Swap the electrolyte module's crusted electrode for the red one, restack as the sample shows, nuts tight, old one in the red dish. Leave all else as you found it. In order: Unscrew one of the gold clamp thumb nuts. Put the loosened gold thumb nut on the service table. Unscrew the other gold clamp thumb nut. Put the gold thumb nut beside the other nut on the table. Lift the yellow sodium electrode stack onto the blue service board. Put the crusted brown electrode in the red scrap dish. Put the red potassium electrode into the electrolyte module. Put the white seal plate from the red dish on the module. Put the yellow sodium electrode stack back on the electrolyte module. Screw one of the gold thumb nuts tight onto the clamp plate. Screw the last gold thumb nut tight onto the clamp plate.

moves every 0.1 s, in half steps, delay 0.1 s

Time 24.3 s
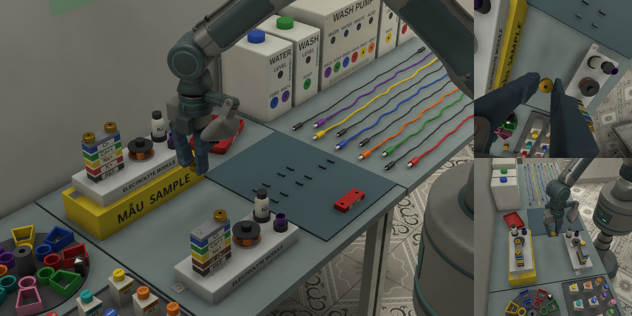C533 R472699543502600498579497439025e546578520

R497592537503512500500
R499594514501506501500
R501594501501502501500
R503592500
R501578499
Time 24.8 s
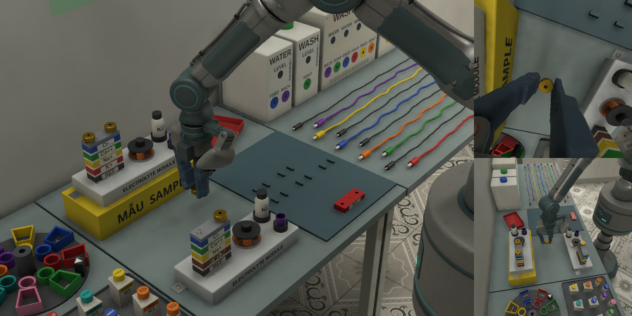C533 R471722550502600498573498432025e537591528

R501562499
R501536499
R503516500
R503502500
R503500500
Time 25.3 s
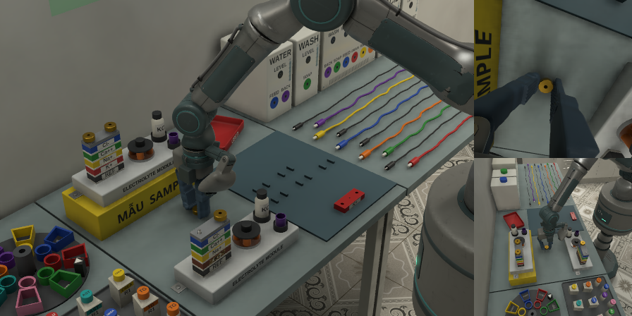C533 R471734550501600499573498432025e532599529

hold
hold
R503498500
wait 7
R503498500500500500510
hold
hold
hold
R501494499
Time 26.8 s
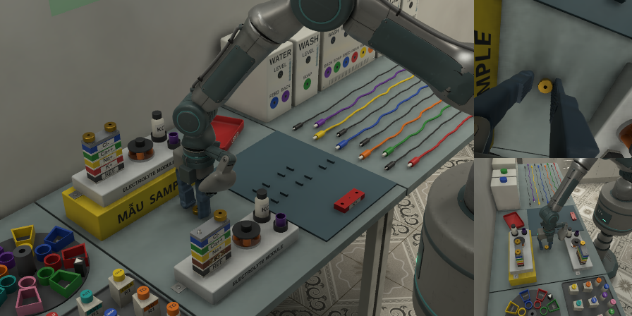C533 R471734550501600499573498432035e532600530

R503482497
R504462496500502500500
R504428496500510500500
R503398497501520501500
R504376499501532501500
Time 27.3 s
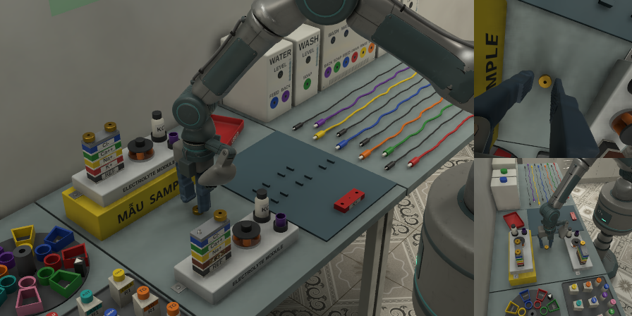C533 R471727549501600499572498430035e535595528

R505370491501542501500
R508378468500552500500
R514398439497556500500
R520436408497556501500
R526470391496554500500
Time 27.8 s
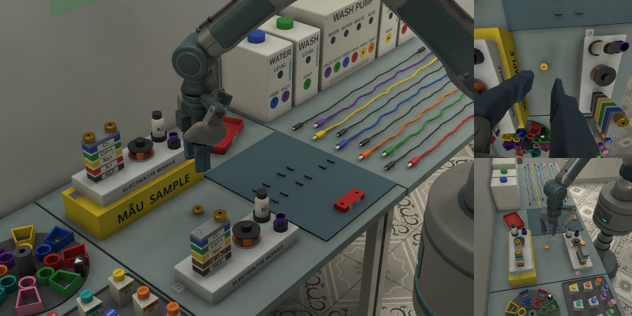C533 R473698543499600499541500409035e548577521

R529494381494552498500
R529500381494550499500
R529504383494548499500
R526504391494544500500
R522508413494536500500
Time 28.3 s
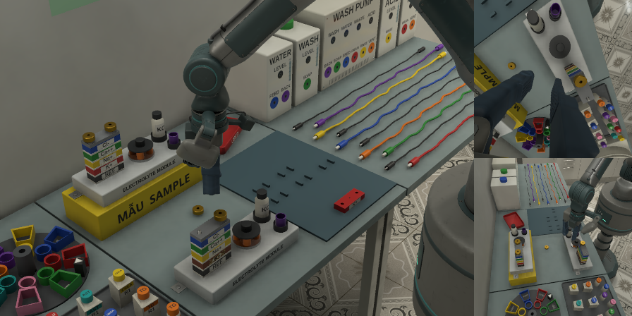C533 R479695515499600497497497400035e554569508

R515512440494526501500
R509518472
R505522495498504499500
R505516503
R503508503
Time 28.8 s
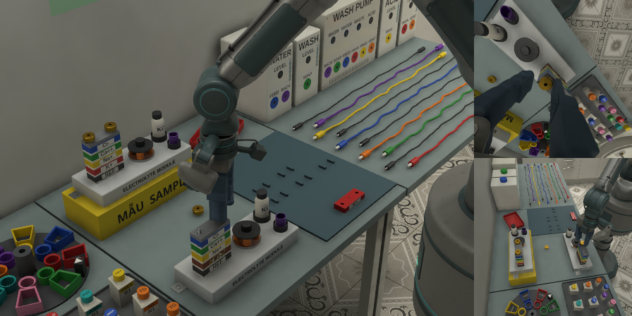C533 R482699501498600494478494403035e553569503

R505504503
hold
hold
R503498503
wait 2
R503498503500500500477
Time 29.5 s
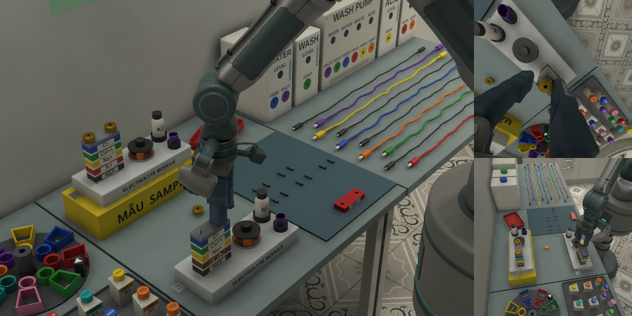C533 R482700501499600494478494403035e553570503

hold
hold
hold
R503498503501496502500
R505498503502480501500
